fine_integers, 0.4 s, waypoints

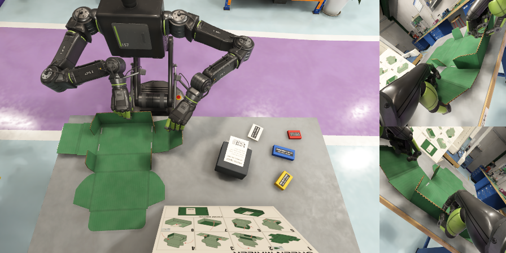R 461 16 851, 15 4 -99, 98 13 15, 0, tips 18 37 106, 19 51 108, 6 45 63, -10 43 56, -22 42 51. L 509 218 854, 19 -15 -97, -77 59 -24, 29, tips 15 -16 107, 16 -77 108, 6 -43 74, -10 -40 66, -22 -39 60. Base. Camera 928 278 1657, -46 0 -89, -2 100 2
46084,1577,85137,20057,22995,1957,0,1768,3722,10554,1914,5122,10805,645,4461,6291,-1013,4328,5569,-2199,4176,5108,50870,21756,85391,-13328,27043,-3345,2929,1546,-1618,10713,1615,-7747,10768,616,-4346,7423,-983,-3992,6603,-2157,-3925,5958,0,0,0

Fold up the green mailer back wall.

46065,1687,84710,20057,23046,1871,0,1983,5154,9683,2201,3772,9846,642,4465,6285,-1025,4356,5539,-2160,4180,5126,50790,22539,88159,-13383,27008,-3334,2788,1861,-1729,10610,1616,-7776,10749,641,-4349,7472,-987,-4003,6669,-2121,-3856,5913,7,-9,3
